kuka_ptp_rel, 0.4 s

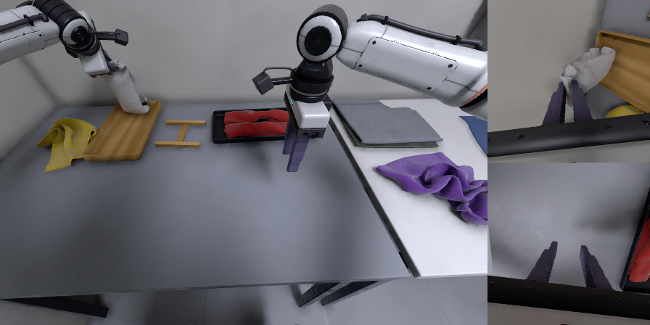R joints 91 29 -82 93 92 -98 -27, 475 -112 119, 0 0 -100, 100 4 0, 46. L joints 99 38 -99 58 58 -54 -36, 783 415 211, 74 30 -61, -56 -23 -79, 13. Torso joints 279. Base. Head 0 48. Camera 149 0 466, 67 0 -74, 0 -100 0

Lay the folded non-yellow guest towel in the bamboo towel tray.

L: PTP_REL {A1 -0.59, A2 4.66, A3 0.45, A4 6.51, A5 1.65, A6 -0.56, A7 -1.64}
L: GRIP(9.6)
